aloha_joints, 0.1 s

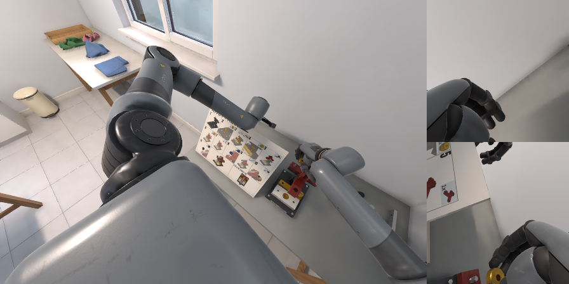R joints 47 33 -65 98 33 -56 20, 582 33 974, 15 -12 -98, 61 79 -1, 20, tips 17 27 123, 25 63 124, 6 64 125, -14 43 56. L joints 58 75 -89 111 32 -64 91, 576 322 975, -7 18 -98, -94 -34 1, 35, tips 16 -21 124, 26 -72 125, 6 -73 125, -13 -40 67. Torso joints 790. Base. Head 50 55. Camera 97 57 1534, 37 44 -82, 77 -64 0
[1.019, 1.309, -1.559, 1.938, 0.550, -1.111, 1.585, 0.36, 0.016, -0.021, 0.124, 0.026, -0.072, 0.125, 0.006, -0.073, 0.125, -0.013, -0.040, 0.067, 0.819, 0.570, -1.136, 1.712, 0.576, -0.974, 0.356, 0.20, 0.017, 0.027, 0.123, 0.025, 0.063, 0.124, 0.006, 0.064, 0.125, -0.014, 0.043, 0.056, 0.790, 0.000, 0.000, 0.000, 0.877, 0.959]

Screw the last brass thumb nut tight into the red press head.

[1.019, 1.310, -1.559, 1.939, 0.550, -1.112, 1.586, 0.36, 0.017, -0.022, 0.124, 0.026, -0.072, 0.125, 0.006, -0.073, 0.125, -0.013, -0.040, 0.067, 0.798, 0.546, -1.156, 1.664, 0.552, -0.917, 0.338, 0.05, 0.019, 0.048, 0.117, 0.024, 0.054, 0.122, 0.006, 0.053, 0.120, -0.013, 0.043, 0.056, 0.790, 0.000, 0.000, 0.000, 0.877, 0.959]
